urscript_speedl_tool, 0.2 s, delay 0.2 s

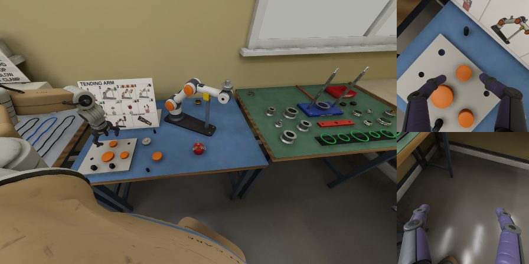R 675 488 40, 61 76 23, 38 -2 -93, 126, tips 0 -74 146, 0 74 147. L -485 551 460, -27 94 21, 63 1 77, 65, tips 0 41 145, 0 -41 146. Base. Head 28 47. Camera 610, 0 73 68, 100 0 0

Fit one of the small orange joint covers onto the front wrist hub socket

speedl(in_tool([0.000, 0.000, 0.000, 0.00, 0.00, 0.00]), a=5) # right
rq_move(0) # right
set_thumb([0.000, 0.000, 0.000]) # right
set_index([0.000, 0.000, 0.000]) # right
speedl(in_tool([-0.017, -0.003, 0.082, 0.00, 0.00, 0.00]), a=5) # left
rq_move(160) # left
set_thumb([0.000, -0.054, -0.005]) # left
set_index([0.000, 0.080, -0.010]) # left
set_base([0.000, 0.000, 0.00])
set_head([0.00, 0.00])
